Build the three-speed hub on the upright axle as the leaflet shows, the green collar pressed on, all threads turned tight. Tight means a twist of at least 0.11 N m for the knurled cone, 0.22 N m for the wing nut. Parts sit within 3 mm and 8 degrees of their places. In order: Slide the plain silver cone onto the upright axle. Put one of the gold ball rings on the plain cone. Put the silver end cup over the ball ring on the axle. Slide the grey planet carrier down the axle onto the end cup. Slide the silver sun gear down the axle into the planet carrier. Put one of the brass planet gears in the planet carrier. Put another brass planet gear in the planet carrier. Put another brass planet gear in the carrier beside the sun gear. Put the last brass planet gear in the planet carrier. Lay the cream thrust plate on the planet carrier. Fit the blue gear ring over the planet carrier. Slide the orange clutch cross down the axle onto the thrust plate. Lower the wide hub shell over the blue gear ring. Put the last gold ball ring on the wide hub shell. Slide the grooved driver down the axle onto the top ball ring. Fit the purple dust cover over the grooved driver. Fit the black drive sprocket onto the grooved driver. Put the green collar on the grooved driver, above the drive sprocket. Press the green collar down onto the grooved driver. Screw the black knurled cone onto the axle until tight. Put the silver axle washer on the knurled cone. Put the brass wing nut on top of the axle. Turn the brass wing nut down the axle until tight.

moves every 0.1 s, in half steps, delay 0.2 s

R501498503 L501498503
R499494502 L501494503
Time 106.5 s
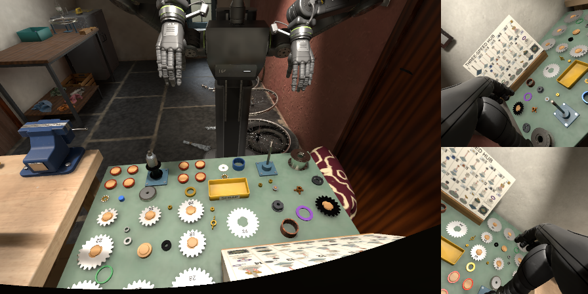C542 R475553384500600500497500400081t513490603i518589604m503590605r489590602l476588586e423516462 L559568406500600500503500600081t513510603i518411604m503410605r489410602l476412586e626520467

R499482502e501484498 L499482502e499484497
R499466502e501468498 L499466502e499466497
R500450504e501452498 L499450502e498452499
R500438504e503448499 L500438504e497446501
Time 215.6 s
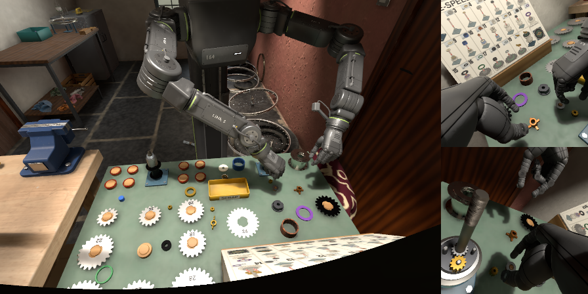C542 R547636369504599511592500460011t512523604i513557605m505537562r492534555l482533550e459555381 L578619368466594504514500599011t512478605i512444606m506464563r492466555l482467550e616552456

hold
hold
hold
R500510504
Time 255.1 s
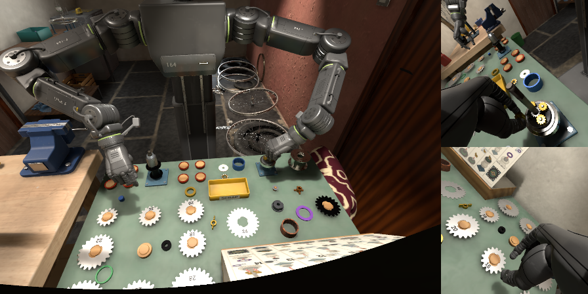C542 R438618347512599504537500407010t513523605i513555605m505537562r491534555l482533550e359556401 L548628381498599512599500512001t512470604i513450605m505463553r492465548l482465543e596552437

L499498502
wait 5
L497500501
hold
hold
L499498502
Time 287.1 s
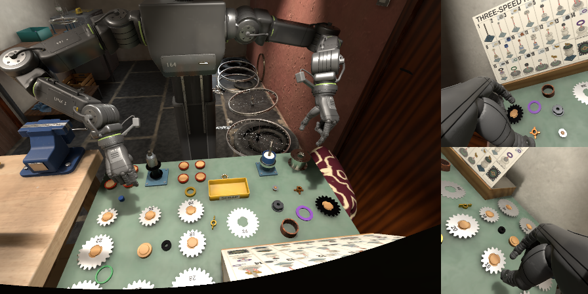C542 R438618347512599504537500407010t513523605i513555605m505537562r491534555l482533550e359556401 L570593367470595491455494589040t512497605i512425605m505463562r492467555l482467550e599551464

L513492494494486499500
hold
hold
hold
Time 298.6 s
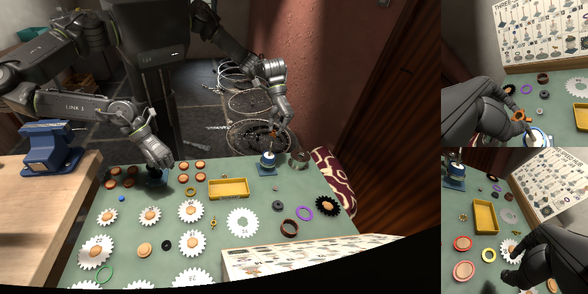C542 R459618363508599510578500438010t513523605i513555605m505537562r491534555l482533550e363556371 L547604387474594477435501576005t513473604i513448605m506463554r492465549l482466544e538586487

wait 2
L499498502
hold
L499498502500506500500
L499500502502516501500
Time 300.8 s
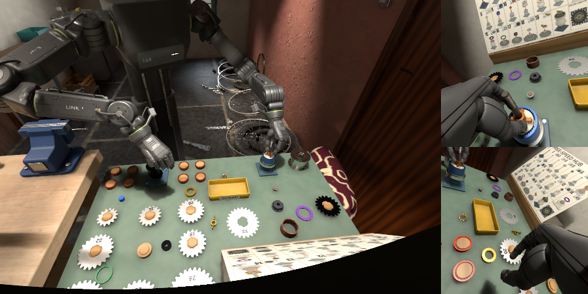C542 R459618363508599510578500438010t513523605i513555605m505537562r491534555l482533550e363556371 L547627387472594481442500582005t513473604i513448605m506463554r492465549l482466544e533592489

hold
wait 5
Lt500496499i501504499
Lt500499500i500501500
Lt500501500i500499500
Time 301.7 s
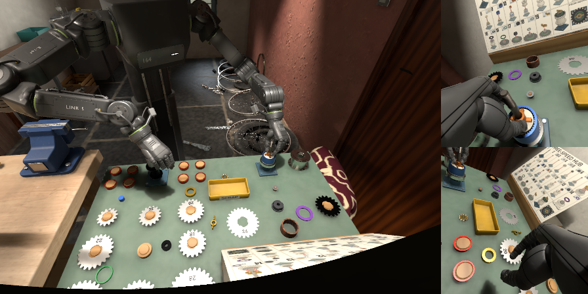C542 R459618363508599510578500438010t513523605i513555605m505537562r491534555l482533550e363556371 L547627387472594480442500582005t513473604i513448605m506463554r492465549l482466544e533592489

Lt500502500i500498500
Lt500502500i500498500
Lt500503500i500497500
Lt500504500i500496500m500500502r500500502l500500501
Lt500504500m500500505r500500503l500500502
Lm500500505r500500503l500500503
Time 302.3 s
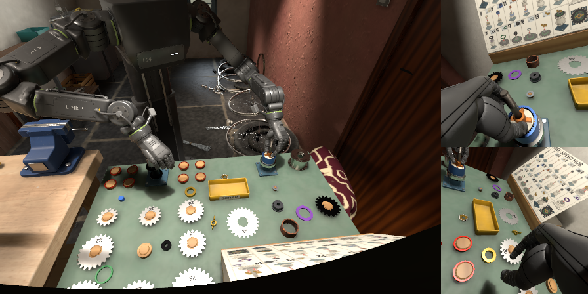C542 R459618363508599510578500438010t513523605i513555605m505537562r491534555l482533550e363556371 L547627387472594480442500582010t513477604i513444605m506463554r492465549l482466544e533592489

Lm500500505r500500503
L501494503l500500502
L502482504
L514474508i500499500m500500502r500500502l500500501
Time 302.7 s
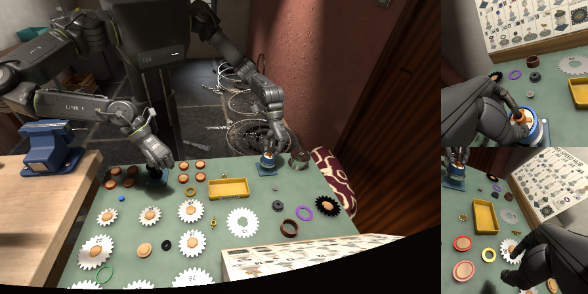C542 R459618363508599510578500438010t513523605i513555605m505537562r491534555l482533550e363556371 L547627387472594480442500582015t513480604i513442605m506463560r492465552l482466547e533592489

L532472512502500497500l500500501
L559478518508500491500
L589488522515498479500r500501501l501501501
L610500522522498471500
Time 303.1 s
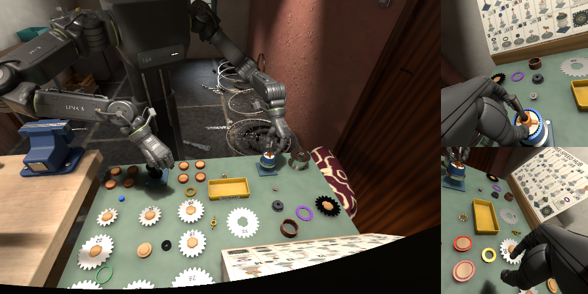C542 R459618363508599510578500438010t513523605i513555605m505537562r491534555l482533550e363556371 L551623388473595481442500582015t513480604i513441605m506463562r492465555l482466549e535590489

L618510520525498466500
L607518516523498469500
L583524513520498474500
L552522509513498482500
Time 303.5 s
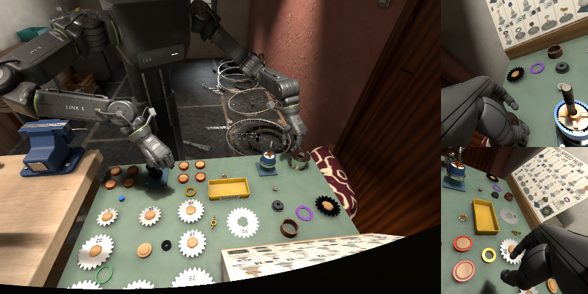C542 R459618363508599510578500438010t513523605i513555605m505537562r491534555l482533550e363556371 L570624391489599493441500581015t513480604i513441605m506463563r492466555l482467550e539584485

L525514505507498488500
hold
L501502503
hold
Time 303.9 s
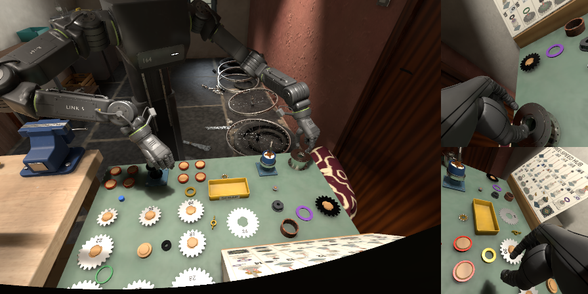C542 R459618363508599510578500438010t513523605i513555605m505537562r491534555l482533550e363556371 L580628393499600500441500580015t513480604i513441605m506463563r492466555l482467550e539582482

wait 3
Lt500501500i499499500
Lt500507502i500492502m499500508r500500503l500500501
Lt500517501i500482501m498492525r499500518l501503510
Lt500525500i501476499m497468539r497481541l499494530
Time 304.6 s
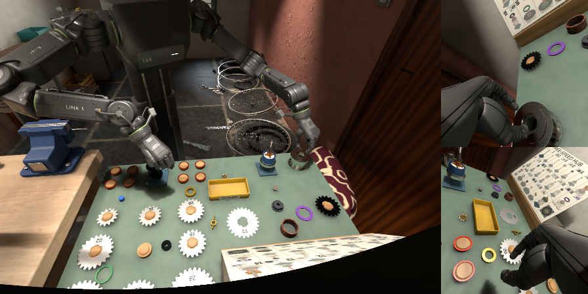C542 R459618363508599510578500438010t513523605i513555605m505537562r491534555l482533550e363556370 L580628393500600500440500580016t513480604i513440605m506463563r492466555l482467550e539583482

Lt500523498i504480498m498455534r496451542l496468539
Lt500515497i505488497m500457517r498449527l493448527
Lm501474503r500463507l495455508
Lm501488499r501484499l498475496
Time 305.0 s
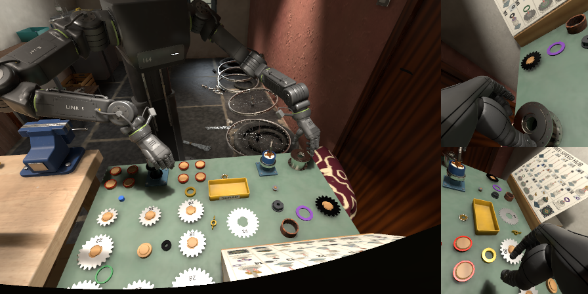C542 R459618363508599510578500438010t513523605i513555605m505537562r491534555l482533550e363556371 L580628393500600500440500580072t513506605i515414605m502429605r489437602l480451588e539583482

Lr501492498l500490495
Lr500496499l500494497
hold
hold
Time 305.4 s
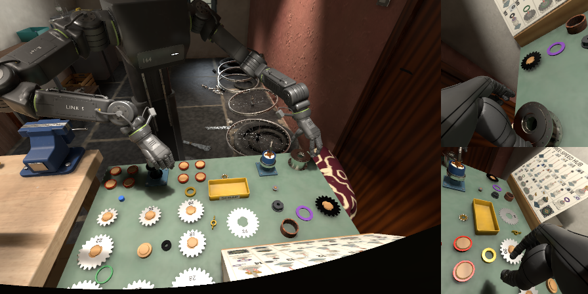C542 R459618363508599510578500438010t513523605i513555605m505537562r491534555l482533550e363556370 L580628393500600500440500580081t513510603i518415605m504411606r489412603l477416588e539583482

Le512482500
Le521470503
L499498502e526462503
Le524462502
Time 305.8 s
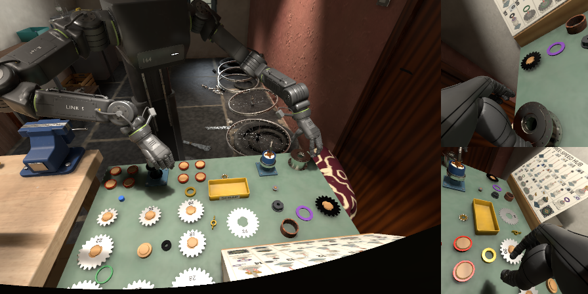C542 R459618363508599510578500438010t513523605i513555605m505537562r491534555l482533550e363556371 L580628393500600500440500580081t513510603i518415605m504411605r489410602l476412586e540580482

hold
hold
hold
hold
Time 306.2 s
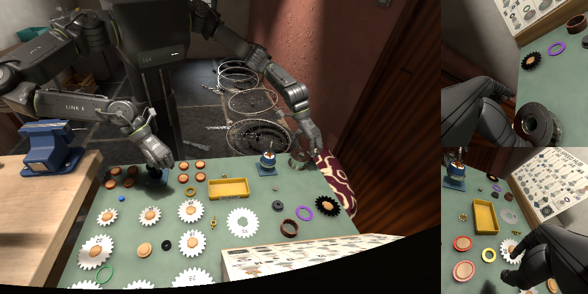C542 R459618363508599510578500438010t513523605i513555605m505537562r491534555l482533550e363556371 L580628392500600500440500580081t513510603i518415605m504411605r489410602l476412586e543576483

hold
hold
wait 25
L499518502
L499538502
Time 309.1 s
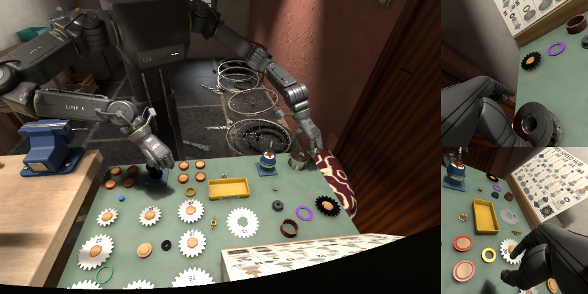C542 R459618363508599510578500438010t513523605i513555605m505537562r491534555l482533550e363556371 L580628393500600500440500580081t513510603i518413605m504411605r489410602l476412586e543576483

L498550503
L498550503
L498542503
L499532502
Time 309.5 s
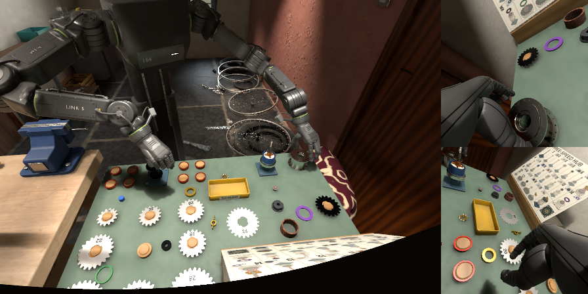C542 R459618363508599510578500438010t513523605i513555605m505537562r491534555l482533550e363556371 L580634393500600500440500580081t513510603i518413605m504411605r489410602l476412586e542577482

L499518502
L499508502
hold
Lt500492502i500503501m500503500r500503500l500502501
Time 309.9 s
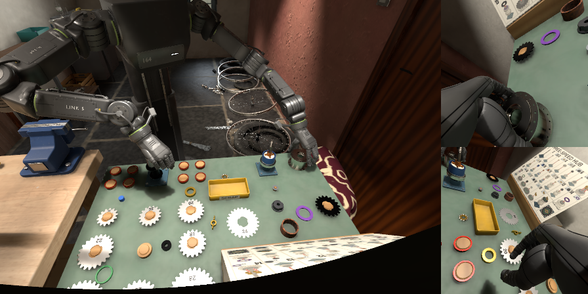C542 R459618363508599510578500438010t513523605i513555605m505537562r491534555l482533550e363556371 L580640393500600500440500580081t513510603i518412605m504411605r489410602l476412586e540579481

Lt500490502i500505501m500505500r500505500l500503502
Lt500491501i500504501
Lt500497500i500498499m500505500r500504500
Lt500500501i500497499m500505500r500504500l500503502
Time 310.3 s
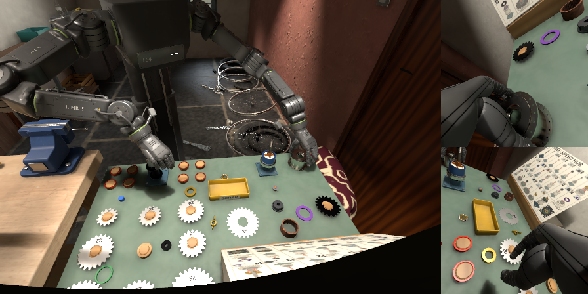C542 R459618363508599510578500438010t513523605i513555605m505537562r491534555l482533550e363556371 L580640393500600500440500580077t513504604i518415606m504414605r489414602l476414587e540580481

Lm500505500r500505500l500504502
Lt500499500m500505500r500505500
Lt500499500m500505500r500505500l500503501
Lm500505500r500505500l500503501
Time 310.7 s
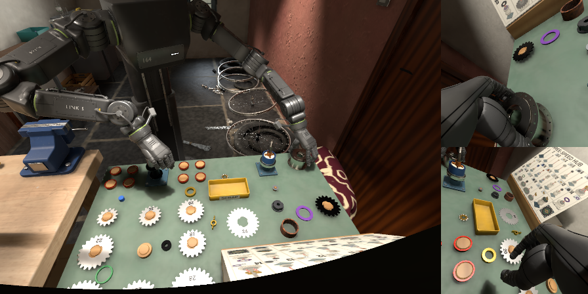C542 R459618363508599510578500438010t513523605i513555605m505537562r491534555l482533550e363556371 L580640393500600500440500580077t512507604i518414605m504420605r489419602l476418589e540580481

Lt500501500m500505500r500505500
Lm500505500r500505500l500505502
Lm500505500r500505500l501510502
Lm500502500r500505500
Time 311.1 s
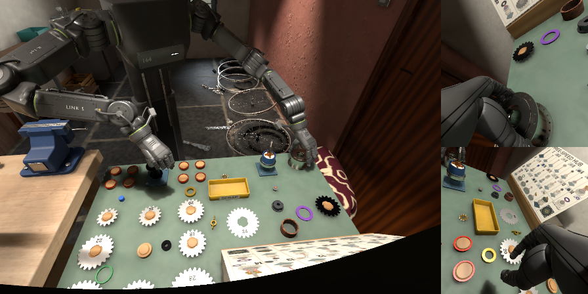C542 R459618363508599510578500438010t513523605i513555605m505537562r491534555l482533550e363556371 L580640393500600500440500580074t512507604i518414605m504427605r489426602l476422590e540580481

Lt500486502i500505501m500502499r500498500l500498500
Lt501472502i499512503m500505499
Lt502462500i499517503m500509499
Lt502466499m500510498
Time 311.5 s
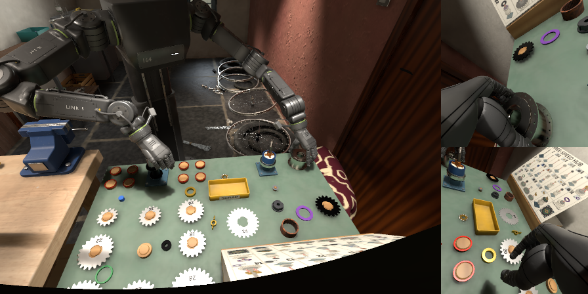C542 R459618363508599510578500438010t513523605i513555605m505537562r491534555l482533550e363556371 L580640393500600500440500580070t512504605i518416606m504428605r489428602l477426592e540580481

Lt502467498i500517502m500511498l501501500
hold
Lt501469498
hold
Lm500513498l499497499
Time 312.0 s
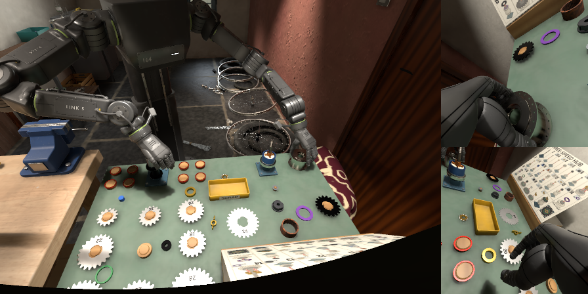C542 R459618363508599510578500438010t513523605i513555605m505537562r491534555l482533550e363556371 L580640393500600500440500580063t513499605i517418606m504428605r489426602l478427592e540580481

hold
L499494502
L499486502
L499472502
L499454502
L496430502
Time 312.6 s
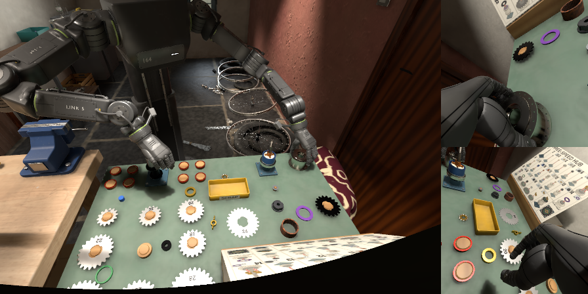C542 R459618363508599510578500438010t513523605i513555605m505537562r491534555l482533550e363556371 L580639393500600500440500580063t513499605i518418606m503428605r489426602l477427592e541579481

L495402501e524464514
L490382501e527458513
L480372498e526456511
L464376495e520462505
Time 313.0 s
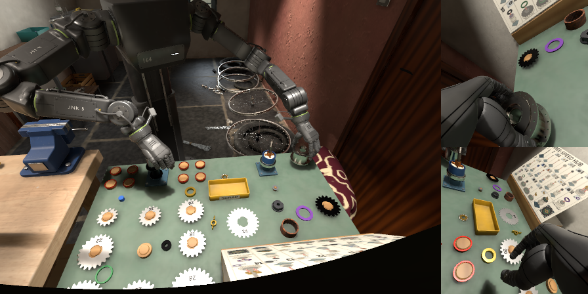C542 R459618363508599510578500438010t513523605i513555605m505537562r491534555l482533550e363556371 L580629393500600500440500580063t513499605i518418606m503428605r489426602l477426592e543576483

L445390491e514468499
L423408485t500471498
L402426482
L389442480e504476477
